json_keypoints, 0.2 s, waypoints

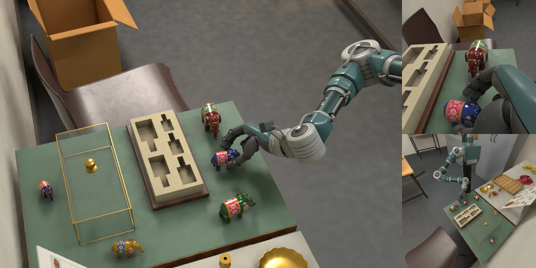R 554 -199 45, 68 19 -71, 27 -96 0, 44, tips 15 17 124, 24 77 125, 6 76 125, -10 40 66, -21 39 60. Base. Camera 535 675 1079, 7 -67 -74, -99 -10 0
{"arm": {"points": [473.0, -222.4, 130.4, 545.9, -168.3, 45.5, 563.1, -230.5, 45.2], "thumb": [15.0, 17.2, 124.2], "index": [23.7, 76.9, 125.1], "middle": [6.0, 76.5, 124.9], "ring": [-10.0, 40.4, 66.3], "little": [-21.5, 39.1, 60.1]}, "base": [0.0, 0.0, 0.000]}

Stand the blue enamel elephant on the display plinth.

{"arm": {"points": [474.0, -221.6, 124.5, 547.7, -170.8, 39.6, 563.1, -226.3, 39.3], "thumb": [15.0, 22.7, 124.2], "index": [23.7, 71.9, 125.1], "middle": [6.0, 71.5, 124.9], "ring": [-10.0, 40.5, 66.4], "little": [-21.5, 39.2, 59.7]}, "base": [0.4, -0.3, 0.000]}
